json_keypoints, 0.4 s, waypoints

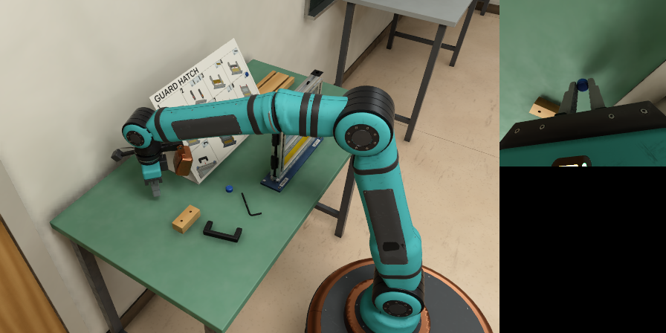R 750 240 48, 0 0 -100, 76 -65 0, 21. Camera 17 824 977, 41 -60 -68, -82 -57 0
{"arm": {"points": [750.0, 240.0, 168.1, 734.4, 252.9, 48.1, 765.4, 226.5, 48.1]}}

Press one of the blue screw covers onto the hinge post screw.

{"arm": {"points": [662.8, 146.9, 280.6, 656.0, 154.2, 160.6, 669.2, 139.2, 160.6]}}
